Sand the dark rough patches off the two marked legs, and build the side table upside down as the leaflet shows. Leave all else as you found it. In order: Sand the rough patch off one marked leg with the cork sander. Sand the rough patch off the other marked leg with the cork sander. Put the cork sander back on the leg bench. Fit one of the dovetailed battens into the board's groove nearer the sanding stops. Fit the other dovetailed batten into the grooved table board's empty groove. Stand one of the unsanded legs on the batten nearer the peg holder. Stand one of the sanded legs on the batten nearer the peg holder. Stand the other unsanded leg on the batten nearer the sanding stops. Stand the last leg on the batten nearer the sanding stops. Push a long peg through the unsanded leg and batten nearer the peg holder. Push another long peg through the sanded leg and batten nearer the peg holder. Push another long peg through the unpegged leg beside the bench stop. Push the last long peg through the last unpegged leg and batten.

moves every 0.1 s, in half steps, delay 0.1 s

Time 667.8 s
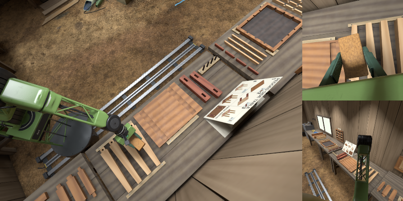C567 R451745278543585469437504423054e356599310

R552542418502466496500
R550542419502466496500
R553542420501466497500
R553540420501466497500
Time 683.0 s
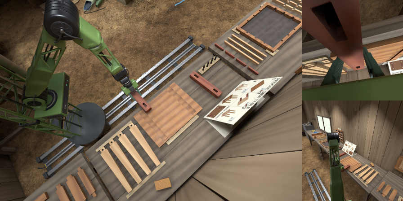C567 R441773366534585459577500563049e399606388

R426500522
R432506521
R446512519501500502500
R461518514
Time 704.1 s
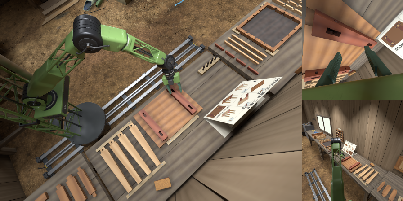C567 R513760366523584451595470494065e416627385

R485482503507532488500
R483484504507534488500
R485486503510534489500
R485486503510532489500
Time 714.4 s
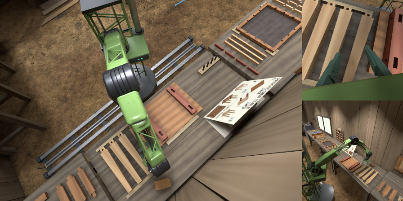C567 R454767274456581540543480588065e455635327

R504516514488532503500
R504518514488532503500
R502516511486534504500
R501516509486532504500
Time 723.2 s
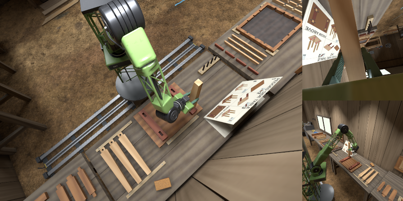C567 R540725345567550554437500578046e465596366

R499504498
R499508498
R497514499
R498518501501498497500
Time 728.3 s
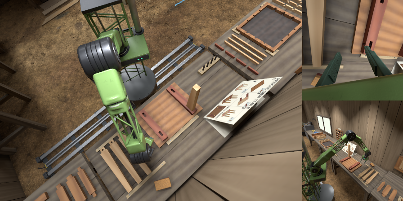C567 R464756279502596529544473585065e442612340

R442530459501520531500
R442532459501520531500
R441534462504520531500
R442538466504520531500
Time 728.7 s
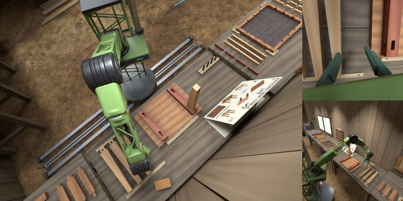C567 R451763270486594532563484576065e441622331

R447540475503520529500
R453538483502518525500
R465532490502512521500
R475524498503508515500
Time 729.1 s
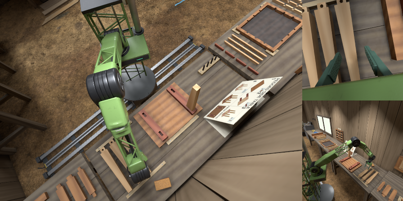C567 R440772265472589537575496566065e440634323

R488514500501506509500
R493508500
R498502501
hold
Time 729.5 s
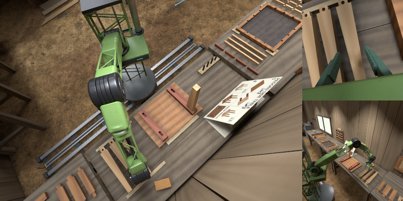C567 R438774264469587539577500563065e440638320

hold
hold
R498508504
R496516508
R490524511
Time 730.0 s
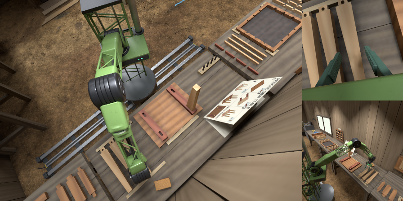C567 R437776265468587539577500563065e440639320

R488530515
R488536518
R488538518
R488532515
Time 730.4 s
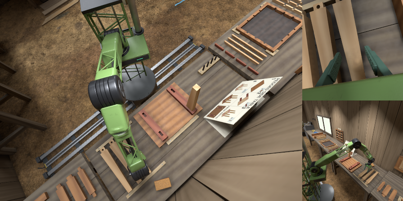C567 R435783268468587539577500563065e439641319

R490524511
R494516509
R496510505
R498504501
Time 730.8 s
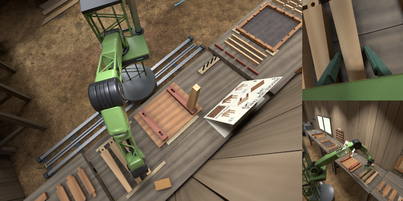C567 R433787271469587539577500563065e438643318

R500502500
R500500500500500500460
R500500500500500500460
R500500500500500500460
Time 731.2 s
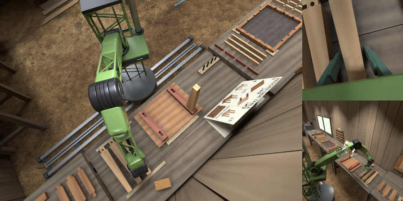C567 R433788271469587539577500563062e438643317

R500500500500500500460
R500500500500500500460
R500500500500500500490
R500500500500500500490
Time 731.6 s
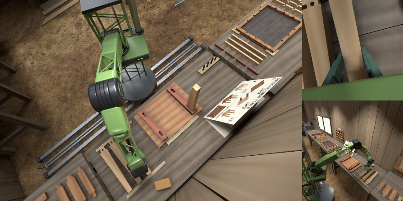C567 R433788271469587539577500563046e438643317

R500500500500500500490
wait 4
R500494500
R501484502
R503466505501498497500
R507452507500494493500
R515438516498490487500
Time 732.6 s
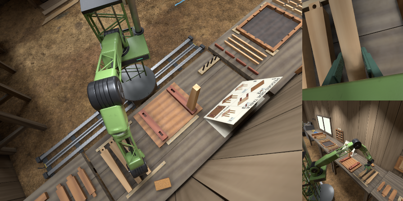C567 R433785271469587538577499564046e438640319

R524432525498486479500
R531430537498482475500
R536434544499480472500
R540436550497480471500
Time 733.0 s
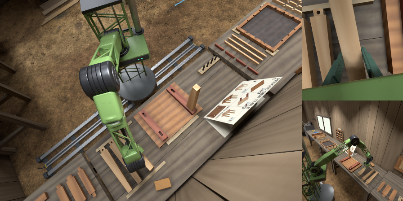C567 R438771277478591534569490572046e436625328

R542438554497480471500
R543440555499480469500
R545442557499480469500
R544446560499480469500
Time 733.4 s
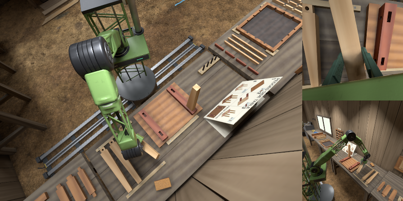C567 R447758288494595529553478582046e435608341

R546446563497480471500
R548450562497480471500
R547450565500480471500
R548452566500480471500
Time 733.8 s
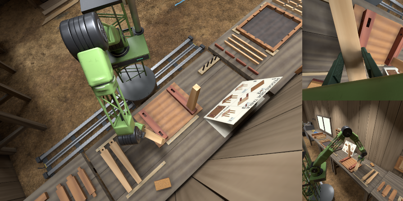C567 R457747301511596527534471589046e434595354

R551454567499478469500
R551456567497478471500
R549458568497480471500
R551460570499480469500
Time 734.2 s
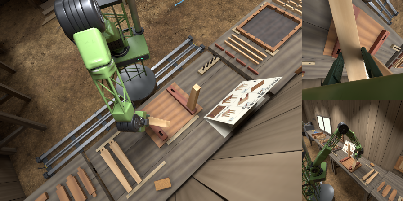C567 R468737316527592529512467594046e434586365

R552462571499480469500
R553464573499478469500
R551464574499478469500
R550468572499480469500
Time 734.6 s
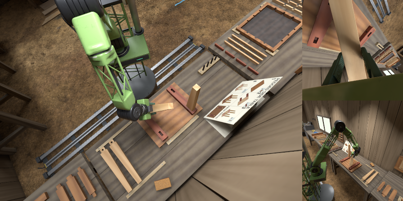C567 R479729332542585532490469595046e434580374

R552472576499480469500
R553474577497478471500
R550476577497478471500
R552480579499480469500
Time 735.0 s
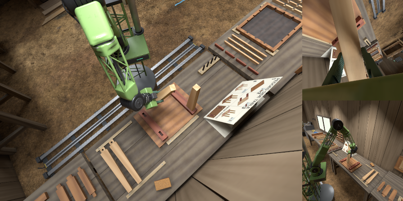C567 R491723348554575538469476592046e437576381

R552486579499480469500
R552492579499478469500
R548500576500478471500
R544510567500480474500
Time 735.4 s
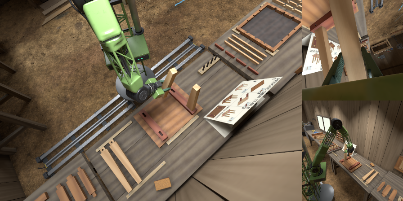C567 R502720365563562546450487586046e442576383

R538516559498482475500
R527518545500488481500
R516518525501492487500
R508512512
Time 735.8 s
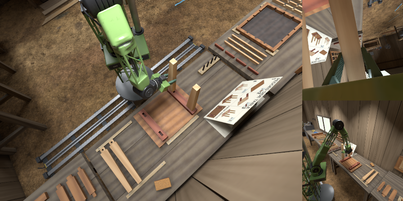C567 R510723378567552553439498579046e450581379

R502506503501498497500
hold
R500500500
R500500500
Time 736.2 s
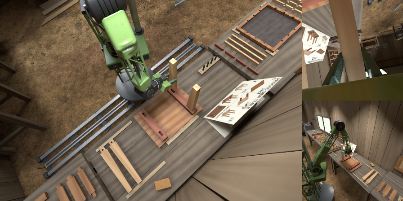C567 R511724380567550555437500578046e452583377

hold
hold
hold
R500502500
R500504500
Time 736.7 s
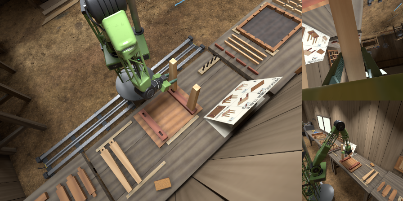C567 R511725380567550555437500578046e452583377

R499508498
R497514499
R499518498
R500520500502498499500
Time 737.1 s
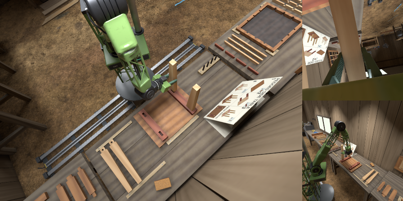C567 R511727380567550555437500578046e453585375

R500524500
R499528498500500500500
R500528500
R500526500
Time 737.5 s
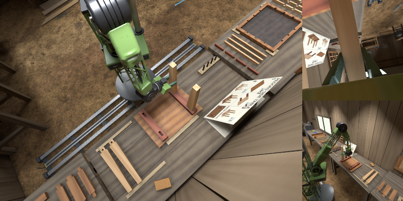C567 R511733380567549555436500577046e456589370

R500522500
R498518501
R500512500
R499506498
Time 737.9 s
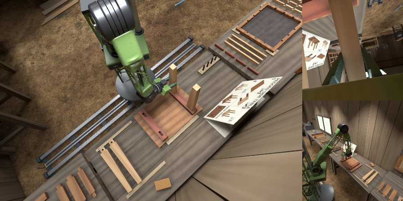C567 R511737380567549555436500577046e458593365

hold
hold
hold
R501504502498500501519
R500502500
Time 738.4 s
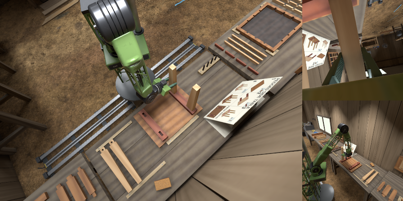C567 R511737379567549556436500577046e458593365

hold
R500498500
hold
hold
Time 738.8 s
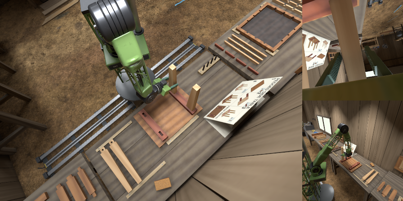C567 R511738379567549555436500577065e458593365

hold
hold
hold
hold
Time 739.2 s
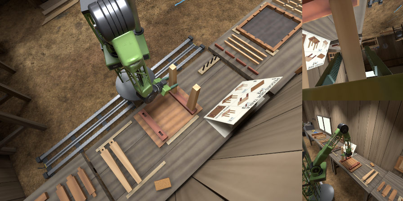C567 R511738380567549555436500577065e458593365

R495496496
R486492490
R475484480499502503500
R467480469501502504500
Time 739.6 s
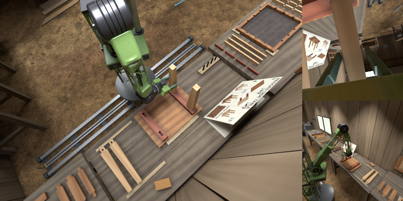C567 R509737378567549555436500577065e456592365

R457478456501506509500
R451484444503510515500
R447492434503516522500
R449502426501520528500
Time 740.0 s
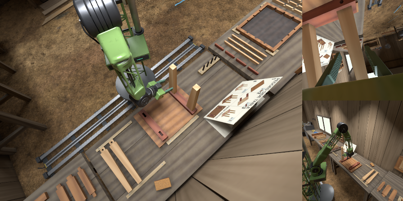C567 R500732369566553553440495580065e446588367

R450508423503520529500
R450514420503520529500
R452520416503520529500
R453520418501522531500
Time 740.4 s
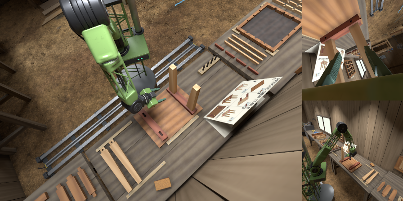C567 R489734352561566544455482588065e437586367

R453522421502522532500
R453524421504522531500
R453524418503520529500
R453524418501520531500
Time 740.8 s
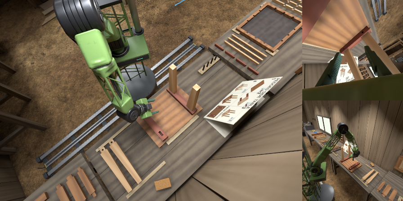C567 R479739335551578537476472593065e433587364

R455526420501522531500
R455526420501522531500
R453526421502520532500
R453526421502520532500
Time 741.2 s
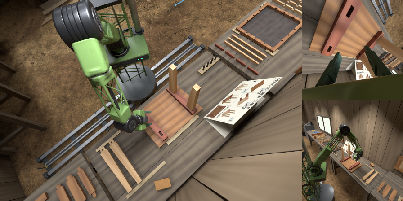C567 R468744317538587531498467594065e431591358

R453528421503522529500
R452526424503522529500
R452528424502520532500
R454528423502520532500
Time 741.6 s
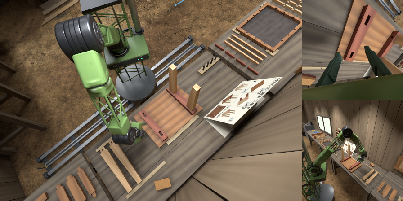C567 R457749300522593529521467592065e430598350

R452530424504520531500
R452530424503520529500
R453530425501520531500
R453530428502520532500
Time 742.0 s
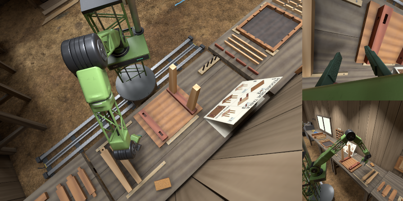C567 R447755283505596529542472586065e430608340

R453532428504522531500
R451534429504522531500
R451534432504520531500
R452538434503520529500
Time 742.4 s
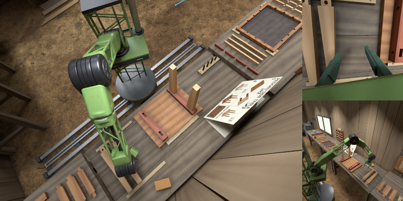C567 R436762267488594532561482577065e430622329

R454542444503518529500
R457542456501516528500
R467538471502514521500
R475530483503510515500
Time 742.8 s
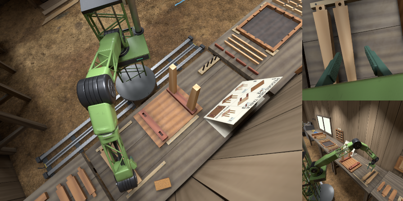C567 R426770254473589536574495567065e429639318

R486518493501504509500
R496510498
hold
hold
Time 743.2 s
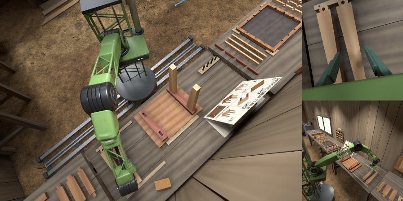C567 R422774252469587539577500563065e429645315

R498506504
R494514509
R492526513
R489532517
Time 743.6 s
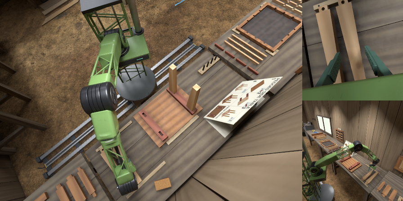C567 R421776253469587538577500564065e429645315

R488536518501502502500
R488538518
R490534514500500500500
R490526511
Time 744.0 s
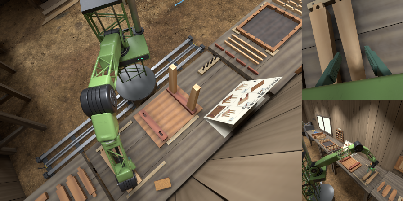C567 R419784256468586539578500563065e428648313

R493516507
R496510505
hold
hold
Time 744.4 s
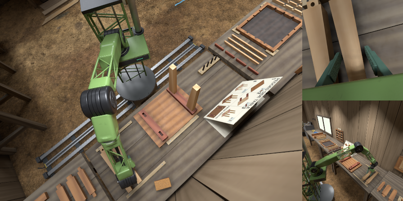C567 R417788258468587539578500563065e427649313

R500500500500500500460
R500500500500500500460
R500502500500500500460
R500500500500500500460
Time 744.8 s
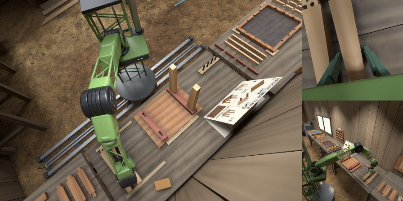C567 R417788258468587539577500563055e427649313

R500500500500500500490
R500500500500500500490
R500500500500500500490
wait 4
R500494500
R500484500
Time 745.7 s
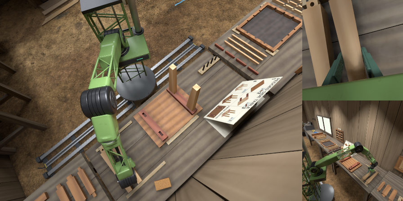C567 R417788258468587539578500563046e427649312

R501470502499498496500
R506460501499494491500
R512450504498490487500
R519446507500486481500
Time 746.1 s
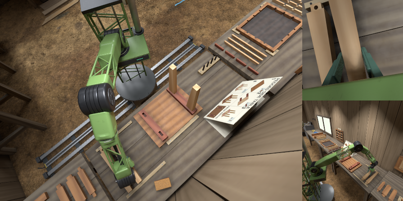C567 R418783259471588538576498565046e426644315

R525450512498482475500
R530454514496480472500
R535454517497480471500
R536456519499480472500
